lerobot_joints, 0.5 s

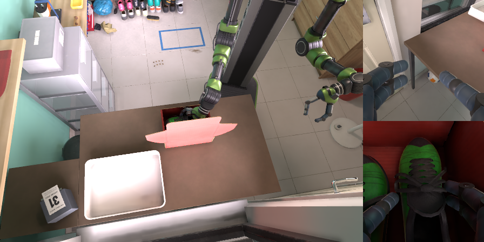R joints 1 14 75 -18 -46 147, 641 -344 49, 12 -62 -78, -92 -37 16, 64, tips 0 -44 145, 12 37 147, -12 39 147. L joints 30 0 115 69 -106 44, 549 268 248, 78 -31 -55, -37 -93 0, 43, tips 0 31 145, 12 -29 147, -12 -29 147. Torso joints 691. Base. Camera 1102 -293 1171, -37 -5 -93, -23 97 3
{"right_j1.pos": 1.4, "right_j2.pos": 13.9, "right_j3.pos": 75.1, "right_j4.pos": -17.8, "right_j5.pos": -45.8, "right_j6.pos": 147.1, "right_grip.pos": 51, "right_thumb_x.pos": 0.0, "right_thumb_y.pos": -43.5, "right_thumb_z.pos": 145.5, "right_index_x.pos": 11.5, "right_index_y.pos": 36.6, "right_index_z.pos": 146.7, "right_middle_x.pos": -11.5, "right_middle_y.pos": 38.9, "right_middle_z.pos": 146.5, "left_j1.pos": 29.6, "left_j2.pos": 0.4, "left_j3.pos": 114.9, "left_j4.pos": 69.5, "left_j5.pos": -105.6, "left_j6.pos": 43.8, "left_grip.pos": 34, "left_thumb_x.pos": 0.0, "left_thumb_y.pos": 30.8, "left_thumb_z.pos": 145.1, "left_index_x.pos": 11.5, "left_index_y.pos": -29.4, "left_index_z.pos": 146.5, "left_middle_x.pos": -11.5, "left_middle_y.pos": -29.4, "left_middle_z.pos": 146.5, "t1.pos": 691.5, "forward.pos": 0.0, "left.pos": 0.0, "turn_left.pos": 0.0}

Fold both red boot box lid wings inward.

{"right_j1.pos": 1.4, "right_j2.pos": 13.1, "right_j3.pos": 92.7, "right_j4.pos": -10.0, "right_j5.pos": -59.4, "right_j6.pos": 136.0, "right_grip.pos": 46, "right_thumb_x.pos": 0.0, "right_thumb_y.pos": -38.2, "right_thumb_z.pos": 145.5, "right_index_x.pos": 11.5, "right_index_y.pos": 36.5, "right_index_z.pos": 146.7, "right_middle_x.pos": -11.5, "right_middle_y.pos": 36.9, "right_middle_z.pos": 146.5, "left_j1.pos": 29.7, "left_j2.pos": 0.5, "left_j3.pos": 114.8, "left_j4.pos": 69.5, "left_j5.pos": -105.6, "left_j6.pos": 43.6, "left_grip.pos": 34, "left_thumb_x.pos": 0.0, "left_thumb_y.pos": 31.1, "left_thumb_z.pos": 145.2, "left_index_x.pos": 11.5, "left_index_y.pos": -29.7, "left_index_z.pos": 146.6, "left_middle_x.pos": -11.5, "left_middle_y.pos": -29.7, "left_middle_z.pos": 146.6, "t1.pos": 691.4, "forward.pos": 0.1, "left.pos": -0.2, "turn_left.pos": 0.0}
